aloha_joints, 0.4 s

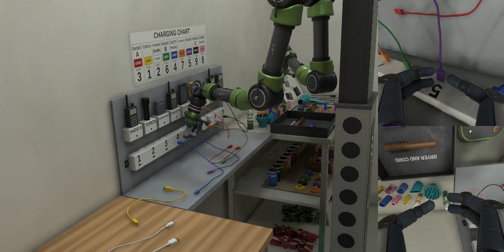R joints 44 -12 126 -20 -77 -131, 339 -489 218, 23 1 -97, 0 100 1, 21, tips 0 -19 129, 12 19 131, -12 19 131. L joints -19 9 85 -21 -83 -68, 572 49 111, 28 -41 -87, 13 91 -39, 21, tips 0 19 129, 12 -19 131, -12 -19 131. Torso joints 816. Base. Camera -281 1555 646, 48 -83 -27, -87 -49 -6
[-0.332, 0.163, 1.485, -0.365, -1.450, -1.190, 0.16, 0.000, 0.019, 0.129, 0.012, -0.019, 0.131, -0.012, -0.019, 0.131, 0.768, -0.215, 2.199, -0.354, -1.349, -2.291, 0.16, 0.000, -0.019, 0.129, 0.012, 0.019, 0.131, -0.012, 0.019, 0.131, 0.816, 0.000, 0.000, 0.000]

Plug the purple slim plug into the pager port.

[-0.346, 0.062, 1.624, -0.405, -1.393, -1.155, 0.17, 0.000, 0.020, 0.129, 0.012, -0.019, 0.131, -0.012, -0.018, 0.131, 0.766, -0.213, 2.197, -0.356, -1.349, -2.289, 0.17, 0.000, -0.019, 0.129, 0.012, 0.019, 0.130, -0.012, 0.019, 0.131, 0.816, 0.000, 0.000, 0.000]
